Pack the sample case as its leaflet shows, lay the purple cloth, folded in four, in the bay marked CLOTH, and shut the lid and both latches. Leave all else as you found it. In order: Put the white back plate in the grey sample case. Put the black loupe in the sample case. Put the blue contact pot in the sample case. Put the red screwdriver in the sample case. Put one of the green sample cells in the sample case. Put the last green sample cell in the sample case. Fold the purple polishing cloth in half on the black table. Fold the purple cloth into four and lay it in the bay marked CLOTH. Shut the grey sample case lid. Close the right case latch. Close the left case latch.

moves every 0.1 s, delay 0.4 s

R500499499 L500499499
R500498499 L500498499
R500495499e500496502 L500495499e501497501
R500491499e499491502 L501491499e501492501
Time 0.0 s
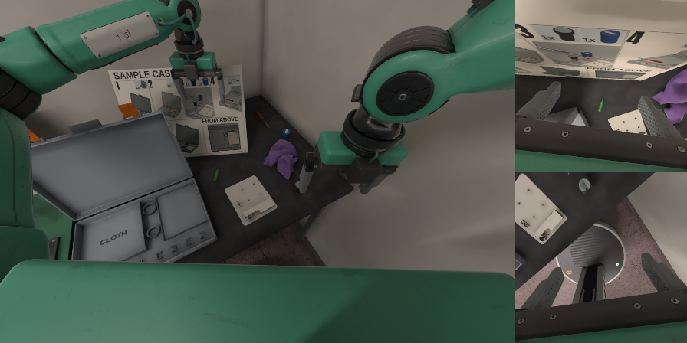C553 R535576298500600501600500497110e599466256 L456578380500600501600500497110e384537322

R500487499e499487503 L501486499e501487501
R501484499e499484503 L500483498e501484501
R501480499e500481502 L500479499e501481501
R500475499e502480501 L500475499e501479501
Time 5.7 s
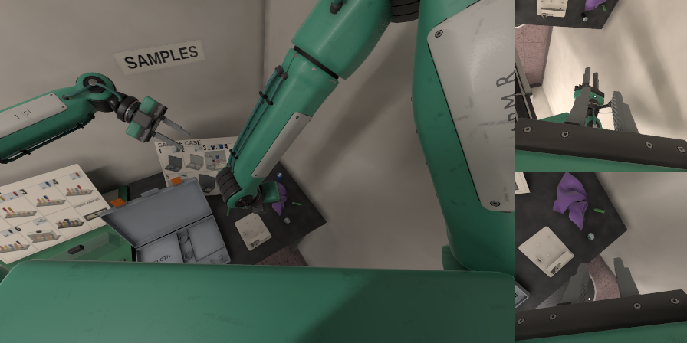C553 R509628317544585529589454499036e533503314 L447590344583553485548444567030e345562278

R492519508505500495500e496543506
R497509505e499523503
Re500508501
hold
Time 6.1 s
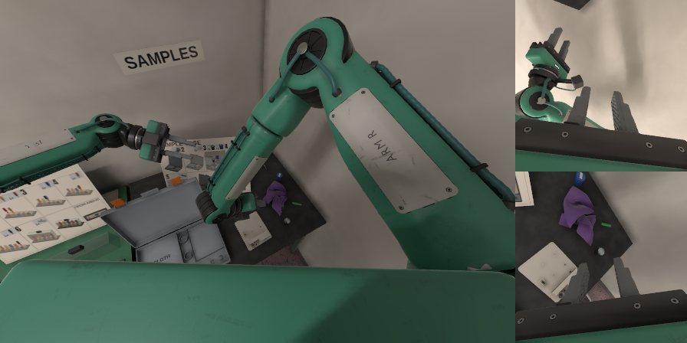C553 R498646324556573539581442494036e523535324 L450599344595533500517452586030e343567271

hold
L501499499
hold
R502499499 L502499498
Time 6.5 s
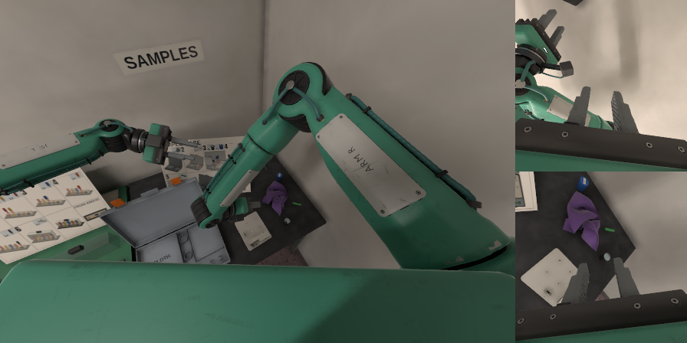C553 R495652326559569542578438491036e522546326 L451600345595531501514454588030e343568271

R503498498 L503498497
hold
hold
hold
hold
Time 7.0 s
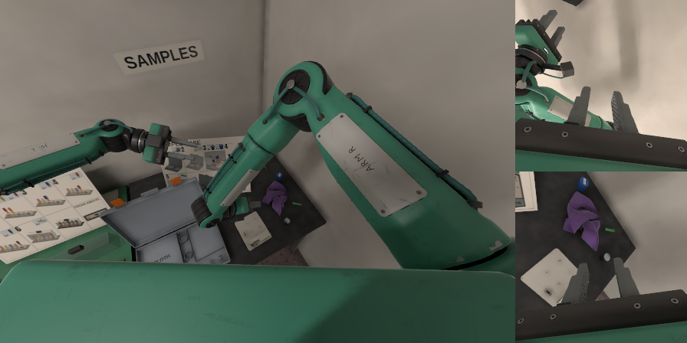C553 R496652326559569542578438491036e522546326 L451600345595531501514454588030e343568271

R500500498
R499502494498499500500 L501499499
R496505488495498501500e504511503
R493508482492497502500e508516505
R490510476489496503500e506519504
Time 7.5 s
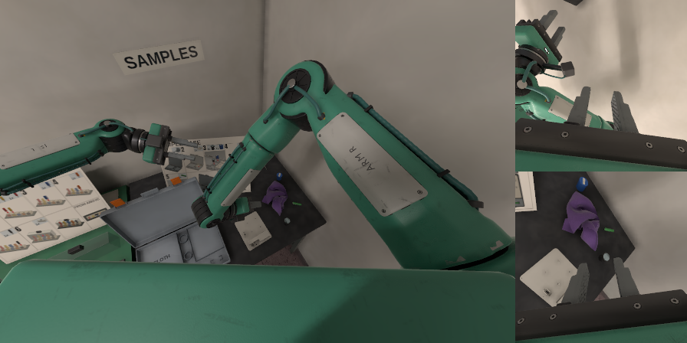C553 R496652326559569542578438491036e522545326 L451600344595531501514454588030e343568271

R487512470486494503500e507521504
R484512465484493504500e509527504
R482512460482492506500e514533505
R480510457480492507500e515535504
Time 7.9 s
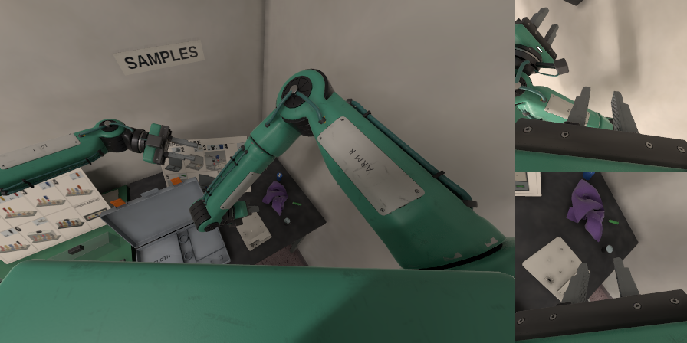C553 R493655321557573538579439499036e523549327 L451600344595531501514454588030e343568271

R478509453478491508500e515540502
R477506451477490510500e515544499
R476502452478489512500e518547497
R475498452477489513500e519549494
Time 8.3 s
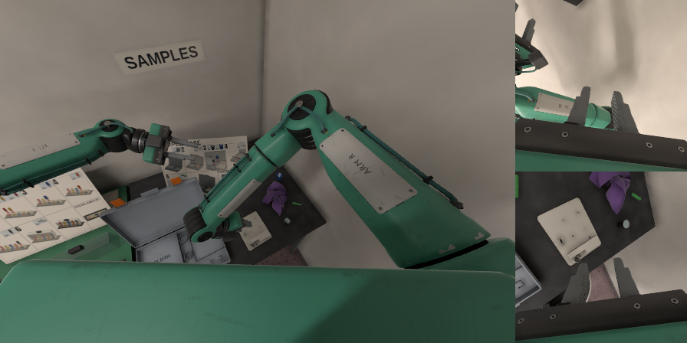C553 R486660306548584524582447521036e527560328 L451600344595531501514454588030e343568271

R475495453477489515500e520553490
R475491455477490516500e522554486
R477488460478490518500e522555482
R478485465479491519500e523554478
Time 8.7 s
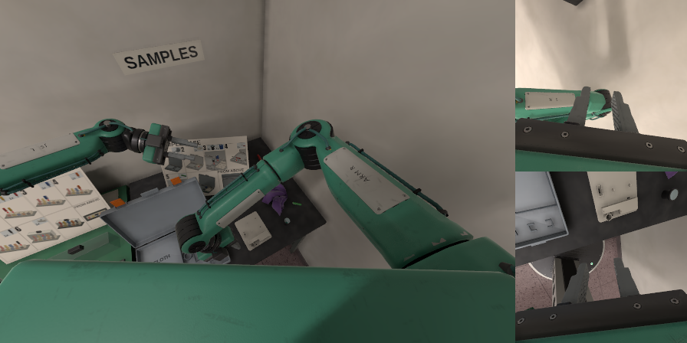C553 R476662286533594501583471548036e534577328 L451600344595531501514454587030e343568271

R481484470480492520500e523554473
R483484476482494520500e523552468
R486485481484495521500e523551464
R489485485486496521500e523548461
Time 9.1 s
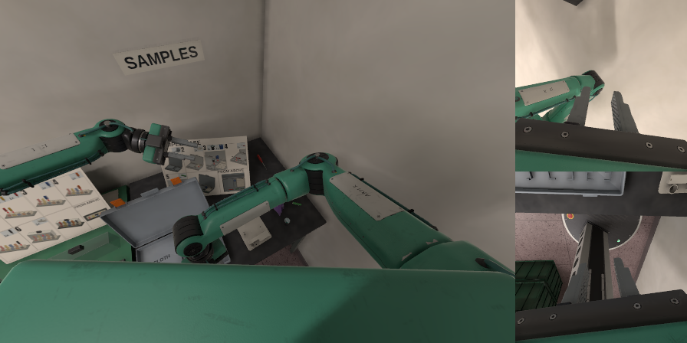C553 R465658269512595472577509564036e542599323 L451600344595531501514454588030e343568271

R493487490488498520500e522543459
R497490495490499519500e522539457
R500494498491500518500e522535456
R502497500493502516500e520531455
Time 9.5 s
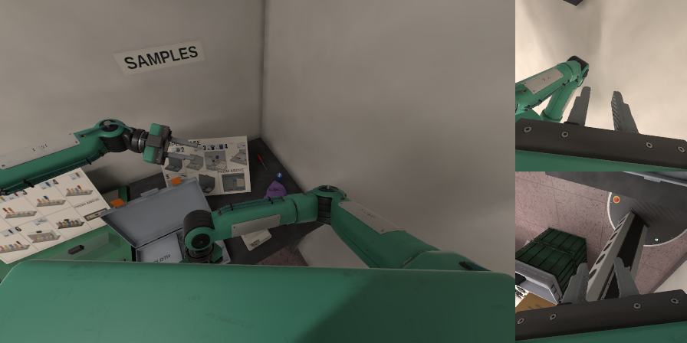C553 R458652259489585449562546563036e552621310 L451600345595531501514454588030e343568271

R505499501494503515500e519527455
R508502501496503514500e519523456
R509504502497503512500e517519459
R510505502498503511500e515515461
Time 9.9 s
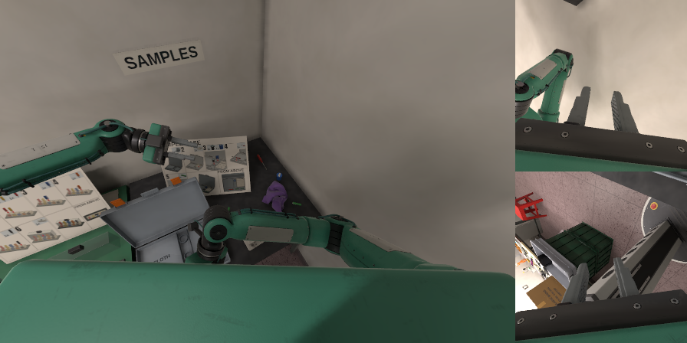C553 R457649258468571437546570555036e561638292 L451600345595531501514454588030e343568271

R511507502498503509500e514512464
R511507501499503507500e512509468
R511507500500503506500e511507472
R510506500500503505500e509505475
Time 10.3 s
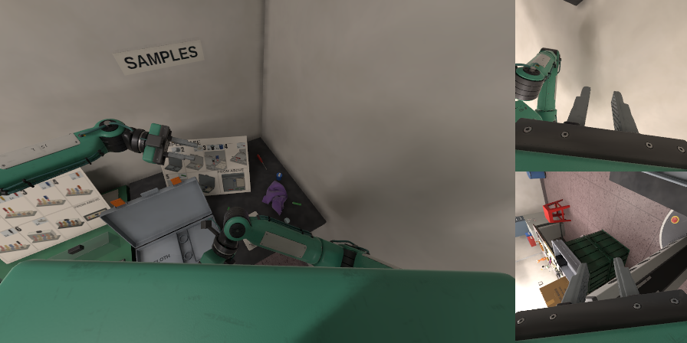C553 R459650259453559435533581549036e569648274 L451600345595531501514454588030e343568271

R508505500500502504500e507503481
R507504499e505502486
R505503499500501502500e503502491
Re502501496
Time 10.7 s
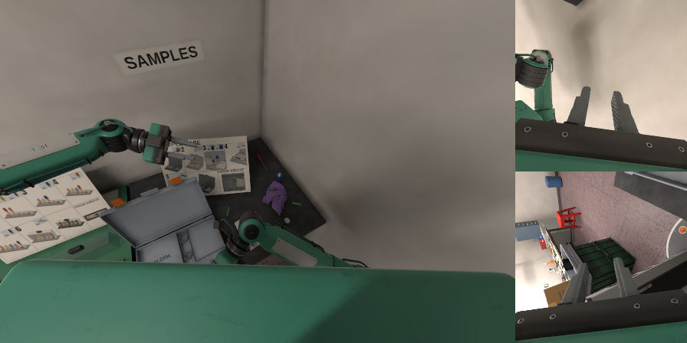C553 R464653260444553436527585546036e575653260 L451600345595531501514454588030e343568271

hold
hold
hold
hold
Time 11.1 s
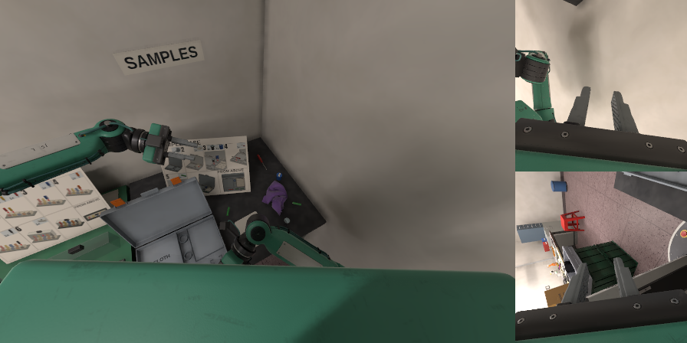C553 R466654260441550437524586546036e577654253 L451600345595531501514454588030e343568271

hold
R501499498
hold
R501500498
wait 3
B499499494
B497498482
B494497466
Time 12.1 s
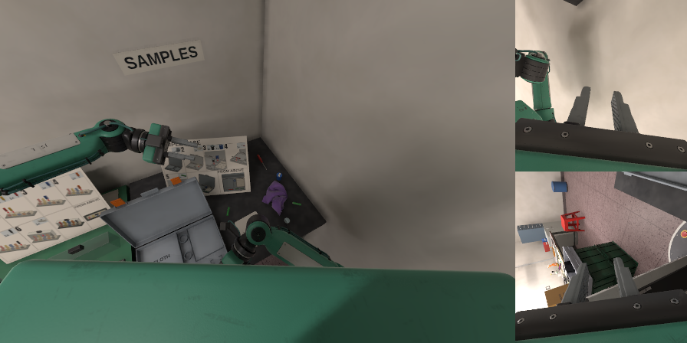C553 R466655260441550437524586546036e578654252 L451600345595531501514454588030e343568271

B492496452
B490494441
B489493433
B488493427
B487493425
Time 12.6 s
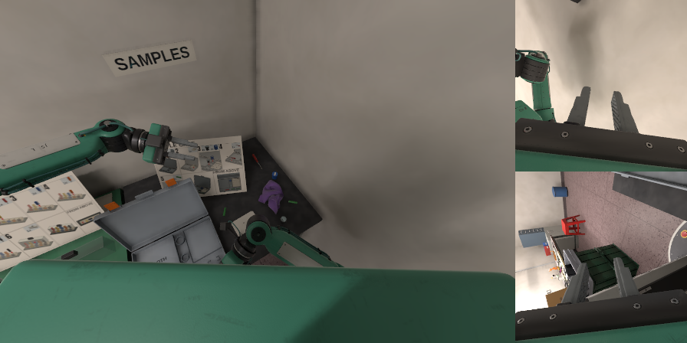C553 R466655259441550437524586546036e578654252 L451600345595530501514454588030e343568271

B487494428
B488494432
B491495441
B493495453
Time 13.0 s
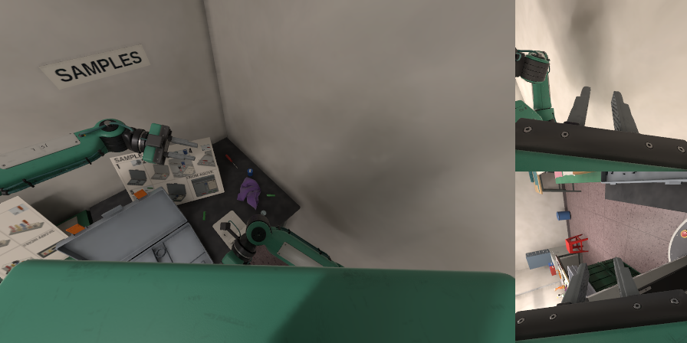C553 R466655259441550437524586546036e578654252 L451600345595531501514454587030e343568271

B495497466
B497498482
hold
hold
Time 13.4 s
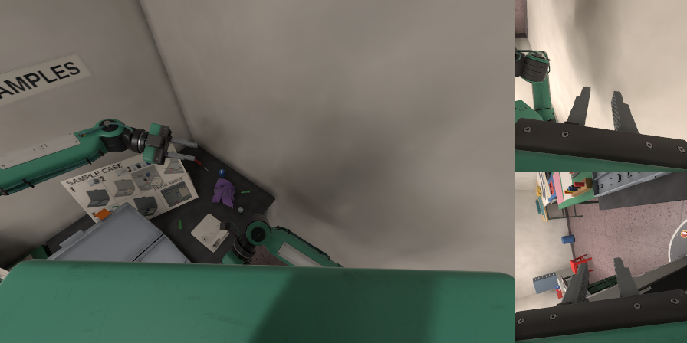C553 R466655260441550437524586546036e577654253 L451600345595531501514454587030e342568272

hold
hold
R502499499
hold
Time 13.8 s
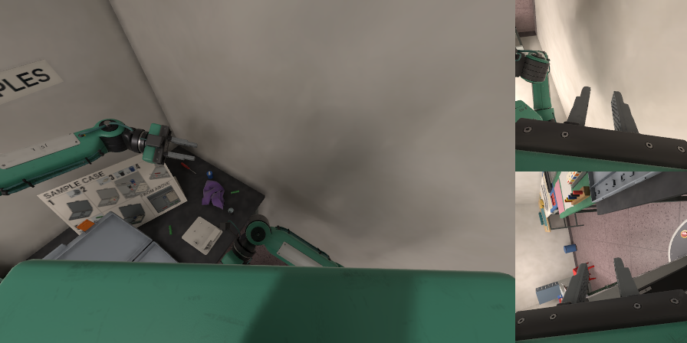C553 R466655260441550437524586546036e577654253 L451600345595531501514454588030e342568271

hold
hold
L504509504498495499500
L508521509495490499500
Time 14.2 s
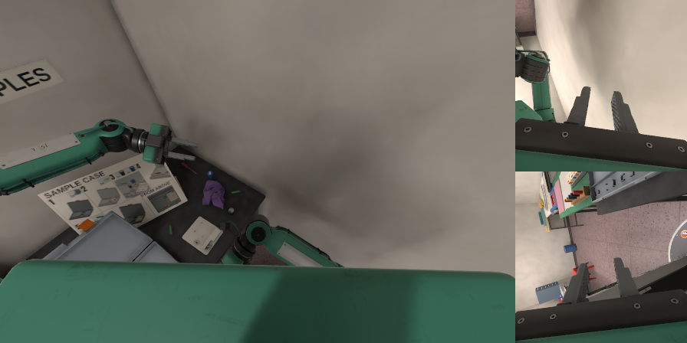C553 R466655260441550437524586546036e578654252 L451600345595531501514454588030e343568271

L512535515493484498500
L514544520491479496500
L515551522490475495500
L514554523490473495500
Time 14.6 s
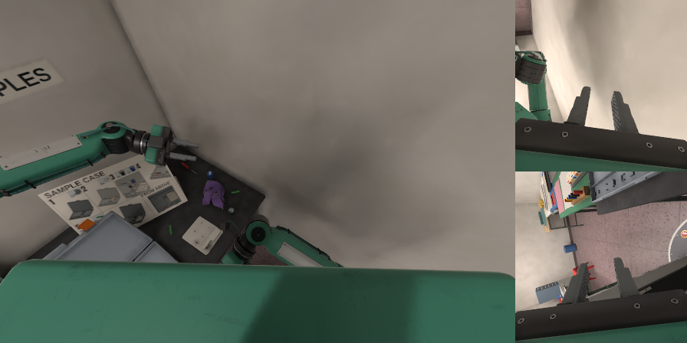C553 R466655260441550437524586546036e578654253 L452603346595530504510456589030e343568272

L511553519491472497500
L508550514491472499500
L503542504491474503500
L498534494489477506500
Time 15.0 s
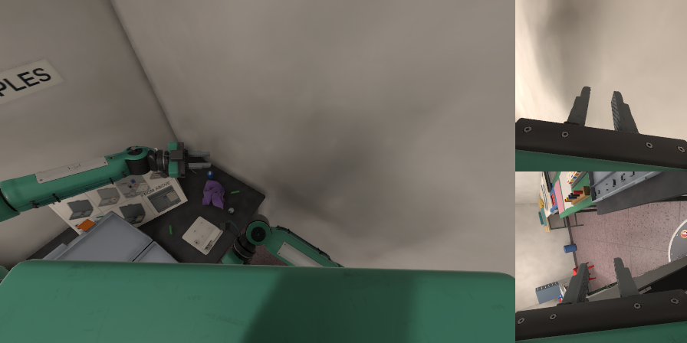C553 R466655260441550437524586546036e578654252 L457621355592526529480468593030e345577274

L492523485487481510500e498485508
L489517477485485513500e496472513
L488514473483490515500e496468515
L488514470481492515500
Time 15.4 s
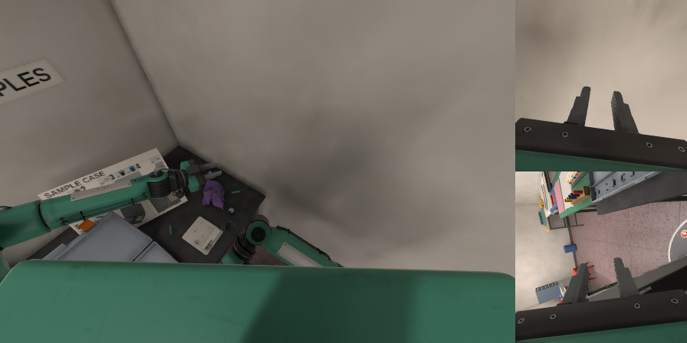C553 R466655259441550437524586546036e577654252 L459641360575532557446480582030e349591274

L487515467478492514500
L487517464477492514500
L488522460475492515500
L489526459473491515500
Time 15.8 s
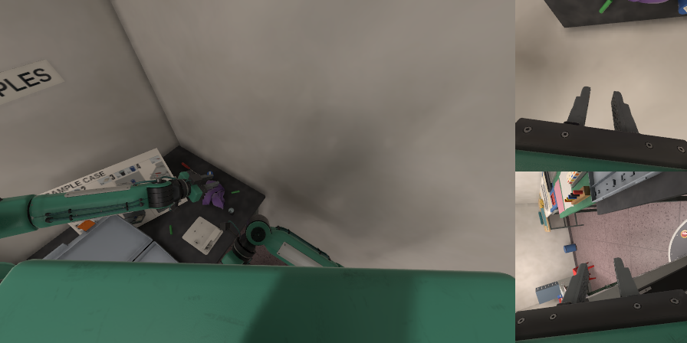C553 R466655260441550437524586546036e577654253 L455649351555558560434486574030e348583278

L490531459473491516500
L491536460473491516500
L493542460473490516500
L495545461474491517500
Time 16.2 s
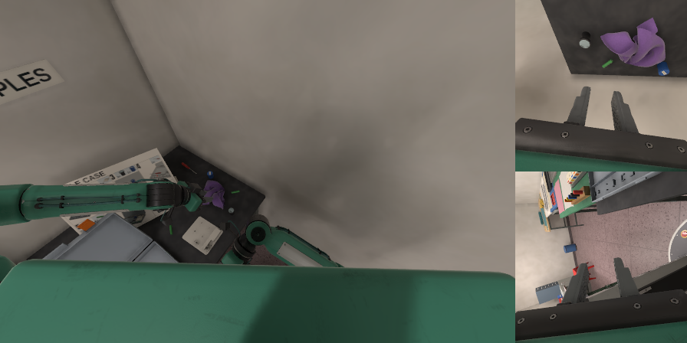C553 R466655260441550437524586546036e577654253 L449657335534584541427496568030e349575283

L496546464477492517500
L497544468480493515500
L499534477485495511500
L500524484490497508500
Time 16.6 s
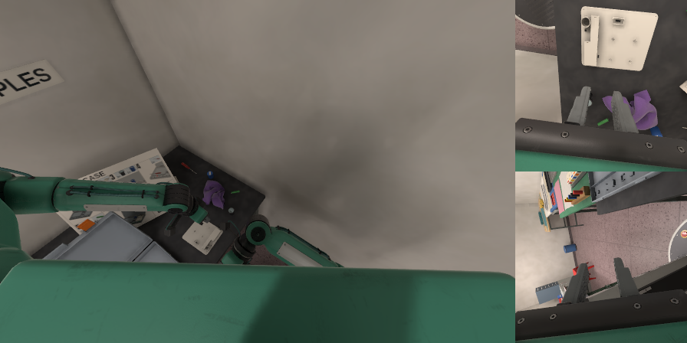C553 R466655260441550437524586546036e577654253 L445673319509599508418503558030e356579294

L501511492495499504500
L501503496
hold
hold
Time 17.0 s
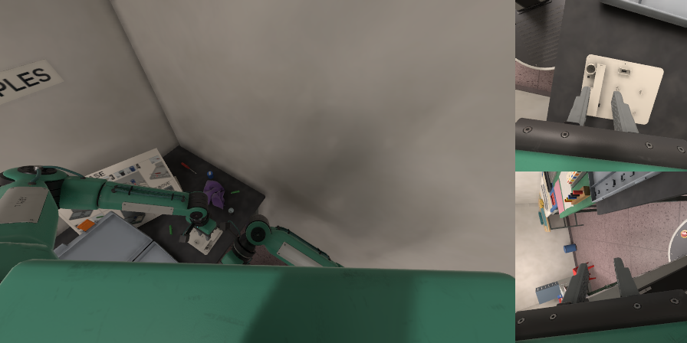C553 R466655259441550437524586546036e577654252 L443690307490598482413501550030e368589303

L501507500500501500500e505502504
L502515499500502500500
L502519499
L501519499
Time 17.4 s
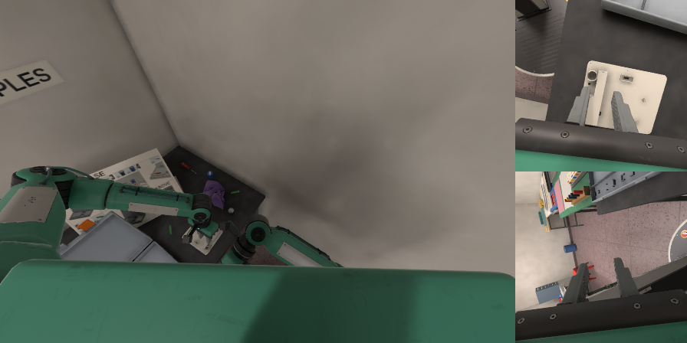C553 R466655259441550437524586546036e577654252 L443692306488597479413500549030e371592305

L501517499
L500515499
L501508499
hold
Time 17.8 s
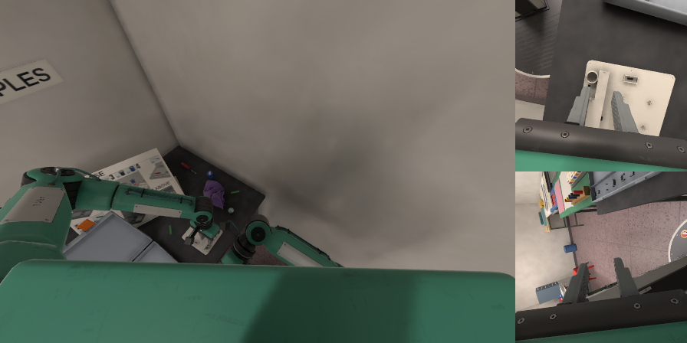C553 R466654259441550437524586546036e577654252 L444698306488597479414501551030e373594306

L501499499
L501499499500500500469
hold
hold
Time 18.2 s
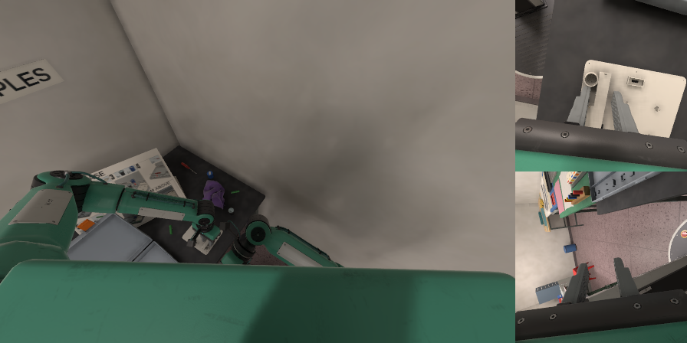C553 R466654259441550437524586546036e577654252 L444704306488597479414501551030e375597306

hold
hold
hold
L500487499
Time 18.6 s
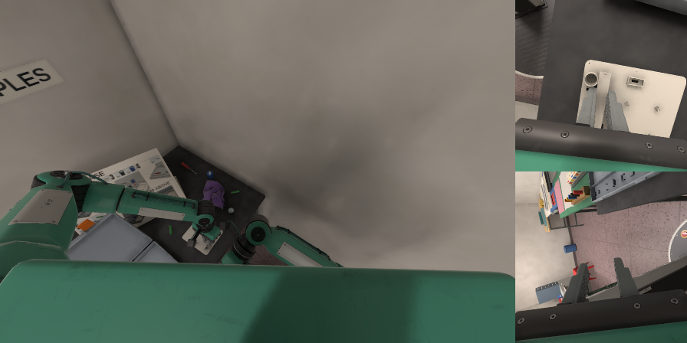C553 R466654259441550437524586546036e577654252 L444704306488597479414501551014e375597306

L500475499500499500500
L496466498501493500500
L491466495500484501500
L486476493500475501500
L483489492500470500500
L481496491500468500500
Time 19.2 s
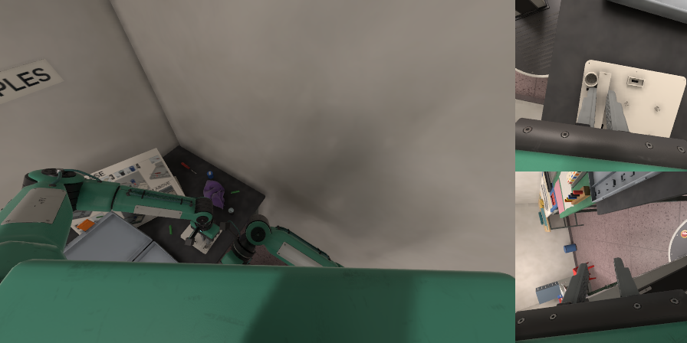C553 R466654259441550437524586546036e577654252 L443697306489597479413501550014e373595305

L481497492500467500500e476491472
L481497491500467500500e478490472
L481497492500467501500
L481497492500467501500
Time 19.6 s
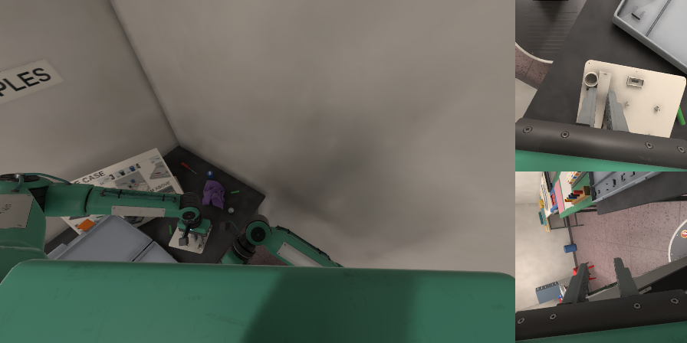C553 R466654259441550437524586546036e577654252 L437689303497597476401500515014e363589298

L481498492500467500500
L482498493500468500500
L481498493500467500500
L481498494500467500500
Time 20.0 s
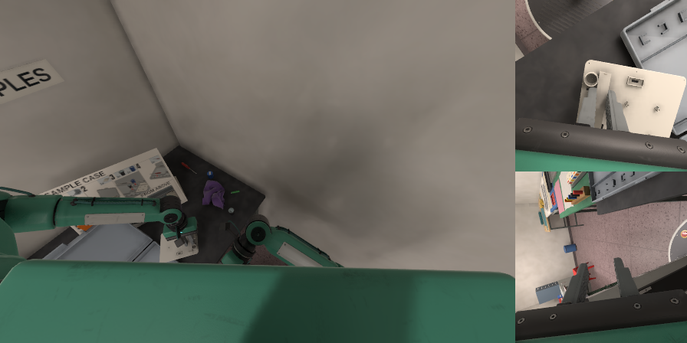C553 R466655260441550437524586546036e577654252 L429688300508597477406500467014e353585285

L480499494500467501500
L480499493500467501500
L480499493500467501500
L480499494501467500500
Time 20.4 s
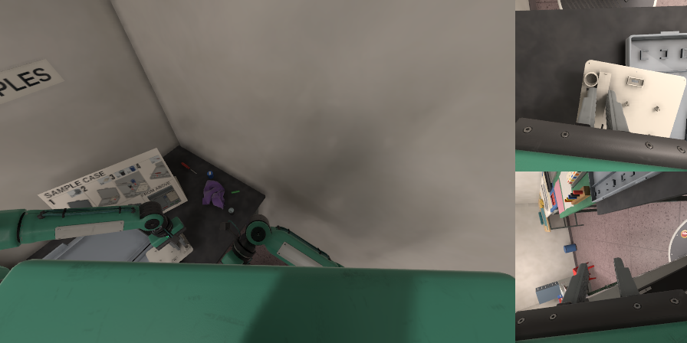C553 R466655260441550437524586546036e578654253 L421688298518597483431500427014e345581272

L480500494501467500500
L480501493500467500500
L479501494500467500500
L479501494500467501500
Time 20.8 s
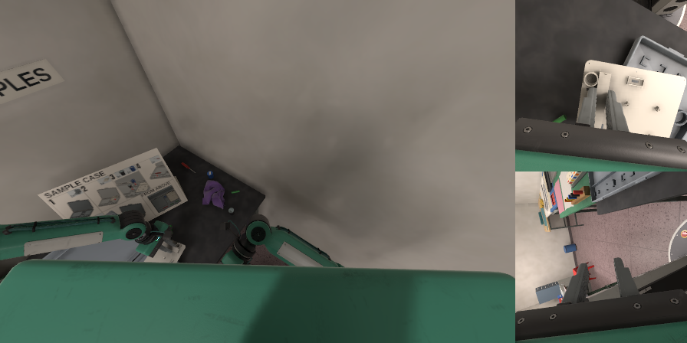C553 R466655260441550437524586546036e578654253 L412688296523597493473500404014e341575261

L478501494500466501500
L478501493500467501500
L478502493500467500500
L478502493500467500500
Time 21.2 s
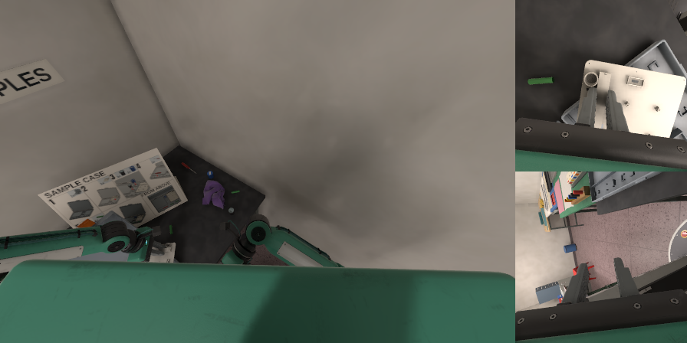C553 R466655260441550437524586546036e578654253 L403689294524597505521500402014e338570252

L479503494500468500500
L484508495500475500500
L491513496500485500500
L497510498500493501500
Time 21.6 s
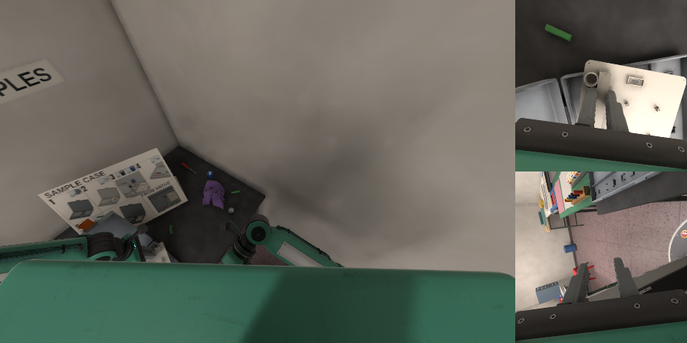C553 R466655260441550437524586546036e578654253 L393690291519597516564500423014e337565246

hold
L501499499
L501499499500500500500
L501500499
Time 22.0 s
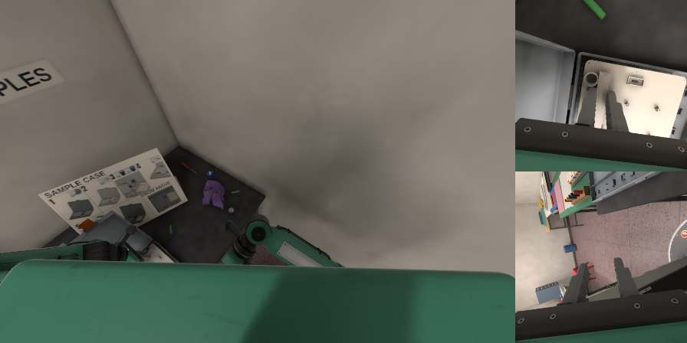C553 R466655260441550437524586546036e578654253 L387694290513597520584500446014e337565245

L500505501500501500500
L498511503500503500500
L499514502
L500513500
L501512499
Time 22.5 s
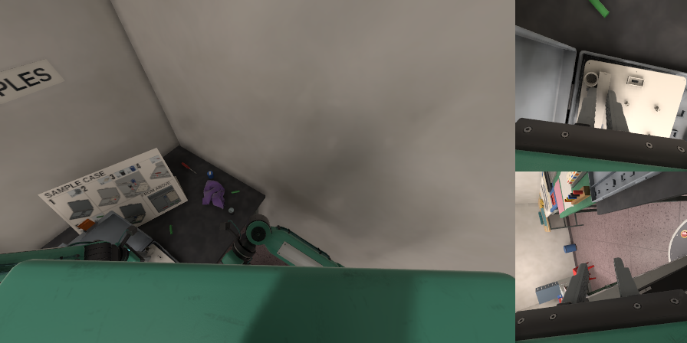C553 R466655260441550437524586546036e578654253 L387695290513597520584500446014e337566246

L501511499e502508509
L501507499500500500500
L501502499
hold
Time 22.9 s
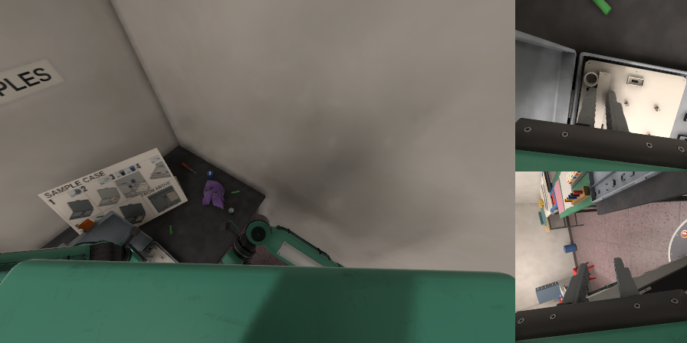C553 R466655260441550437524586546036e578654253 L387700291513597520583500444014e338570248

hold
L501502499500500500514
hold
hold
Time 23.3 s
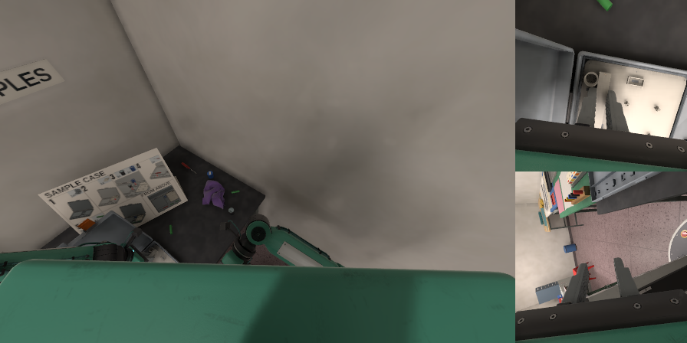C553 R466655260441550437524586546036e577654253 L386702291513597520583500444014e338571250

hold
L501494500
L501482500
L509472505500499500500
L523468512500496500500
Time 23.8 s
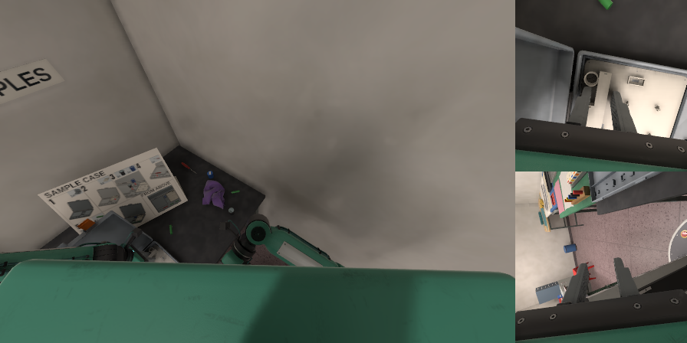C553 R466654260441550437524586546036e577654253 L386703291513597520583500444028e338571250

L539473522500493500524
L549483529500491500500
L556491534501490500500
L556494534501490500500
